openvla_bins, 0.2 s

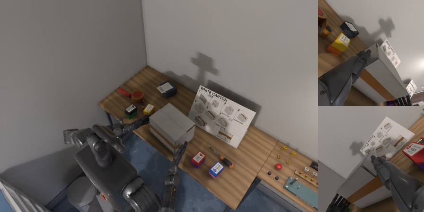R 82 267 1504, -45 -69 56, 89 -41 21, 30, tips 55 104 74, 27 144 97, 4 153 102, -18 145 97, -40 123 85. L -67 144 1599, 92 31 -24, -39 65 -65, 30, tips 55 -104 75, 27 -144 97, 4 -154 101, -17 -144 99, -40 -122 85. Base. Camera 2273, -3 -62 -78

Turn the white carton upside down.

126 140 139 150 144 119 80 128 128 128 128 128 128 128 128 128 128 128 128 128 128 128 122 144 140 168 157 107 79 128 128 128 128 128 128 128 128 129 128 129 129 128 128 128 128 128 128
